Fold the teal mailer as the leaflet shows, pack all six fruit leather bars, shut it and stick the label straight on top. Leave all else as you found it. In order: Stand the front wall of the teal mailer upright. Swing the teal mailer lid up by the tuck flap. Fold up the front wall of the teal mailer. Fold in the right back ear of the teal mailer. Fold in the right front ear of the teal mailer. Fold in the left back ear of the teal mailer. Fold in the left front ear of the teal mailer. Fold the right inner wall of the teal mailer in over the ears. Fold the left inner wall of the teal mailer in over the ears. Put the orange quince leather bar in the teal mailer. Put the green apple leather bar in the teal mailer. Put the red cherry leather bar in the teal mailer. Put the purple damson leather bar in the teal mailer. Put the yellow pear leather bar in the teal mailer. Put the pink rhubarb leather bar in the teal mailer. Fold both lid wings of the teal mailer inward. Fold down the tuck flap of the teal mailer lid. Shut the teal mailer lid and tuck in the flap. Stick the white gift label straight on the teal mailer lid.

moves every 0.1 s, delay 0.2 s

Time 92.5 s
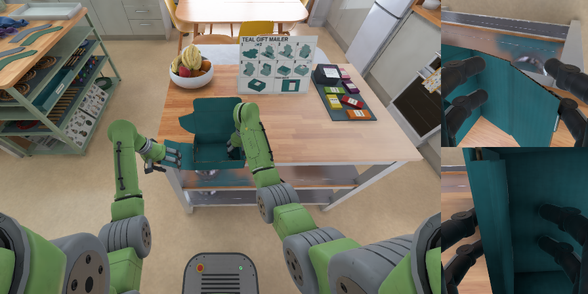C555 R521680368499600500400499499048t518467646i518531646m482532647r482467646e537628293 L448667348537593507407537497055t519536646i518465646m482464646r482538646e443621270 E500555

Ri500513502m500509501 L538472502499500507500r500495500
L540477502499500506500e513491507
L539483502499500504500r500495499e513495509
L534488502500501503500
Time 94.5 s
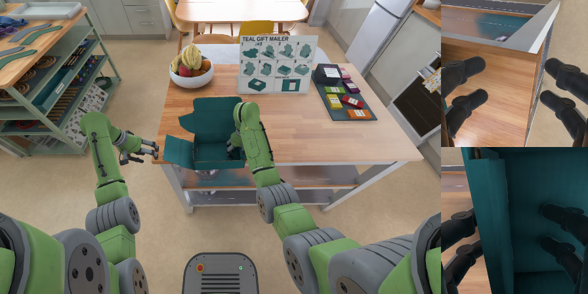C555 R521679367498600500400498498051t518467646i518534646m482534646r482467646e538628293 L423669358533593515406534498055t519536646i518465646m482464646r482535646e434621279 E500555

L531479501500501493500
Rm500501501 L531474502500501494500
Ri500508502 L533476502500501496500
L537479502500500498500
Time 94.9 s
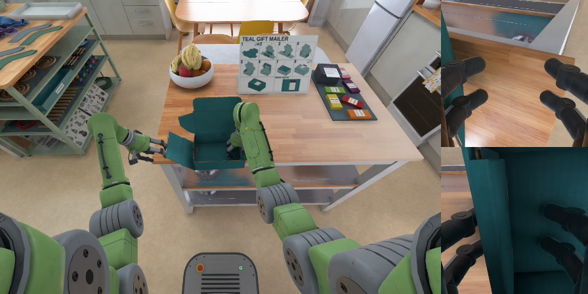C555 R520679367498600500400498498052t518467646i518535646m482534646r482467646e537628293 L434666359541590515409542499055t519536646i518465646m482464646r482535646e436621278 E500555

Ri500508502 L539485502
Ri500507502 L540492502
Rm500501501 L537500501
L534506501
